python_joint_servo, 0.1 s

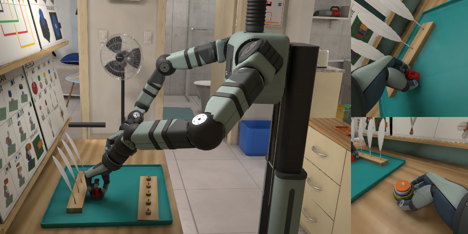R joints 79 11 -6 57 -56 9 3, 546 -116 814, -15 69 -70, 98 21 -1, 24, tips 13 14 104, 13 65 105, 6 37 55, -9 35 49. L joints 43 45 117 87 33 37 -94, 550 217 820, 1 0 -100, -99 15 -1, 12, tips 12 -23 104, 15 -57 106, 6 -37 54, -9 -35 49. Torso joints 819. Base. Camera 325 1257 1364, -1 -96 -27, -100 0 4
right.servo_j([1.384, 0.191, -0.111, 0.999, -0.983, 0.155, 0.061])
right.gripper.move(0.024)
right.move_thumb(0.013, 0.014, 0.104)
right.move_index(0.013, 0.065, 0.105)
right.move_middle(0.006, 0.037, 0.055)
right.move_ring(-0.009, 0.035, 0.049)
left.servo_j([0.752, 0.788, 2.038, 1.527, 0.575, 0.653, -1.634])
left.gripper.move(0.012)
left.move_thumb(0.012, -0.023, 0.104)
left.move_index(0.015, -0.057, 0.106)
left.move_middle(0.006, -0.037, 0.054)
left.move_ring(-0.009, -0.035, 0.049)
torso.move(0.819)
base.move(0.000, 0.000, 0.000)

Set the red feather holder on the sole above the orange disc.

right.gripper.move(0.010)
right.move_thumb(0.015, 0.033, 0.100)
right.move_index(0.015, 0.047, 0.101)
right.move_middle(0.006, 0.038, 0.053)
right.move_ring(-0.009, 0.036, 0.047)
left.servo_j([0.786, 0.800, 2.056, 1.581, 0.659, 0.682, -1.567])
left.gripper.move(0.000)
left.move_thumb(0.014, -0.039, 0.099)
left.move_index(0.015, -0.040, 0.101)
left.move_middle(0.006, -0.038, 0.052)
left.move_ring(-0.009, -0.035, 0.047)
